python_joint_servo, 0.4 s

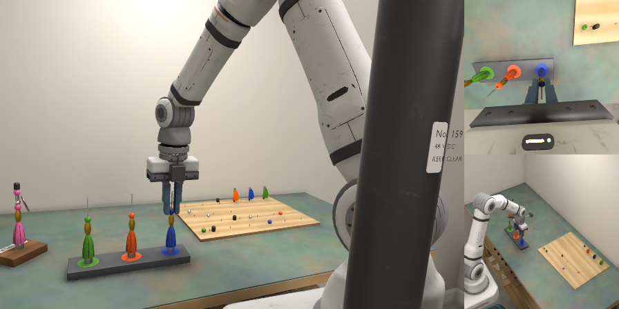R joints -26 23 115 -1 40 22, 489 202 127, 4 0 -100, 9 -100 0, 12. Torso joints 496. Base. Camera -245 342 376, 92 -36 -15, -35 -93 6
arm.servo_j([-0.447, 0.398, 2.010, -0.026, 0.698, 0.377])
arm.gripper.move(0.012)
torso.move(0.496)
base.move(0.000, 0.000, 0.000)

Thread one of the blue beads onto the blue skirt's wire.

arm.servo_j([-0.445, 0.398, 2.011, -0.025, 0.697, 0.375])
arm.gripper.move(0.024)
